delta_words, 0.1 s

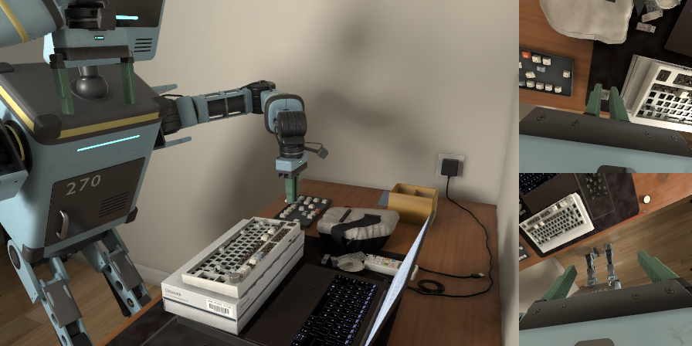R -281 104 737, 1 100 0, -61 0 -79, 110. L 81 434 1100, 1 100 -2, -47 -1 -88, 15. Base. Camera 1319, -1 31 95, 100 2 0

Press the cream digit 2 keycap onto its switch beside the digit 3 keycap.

R right 0 L left 14 up 12 near 39 tipnear 4 cw 22 close 2 B500500500
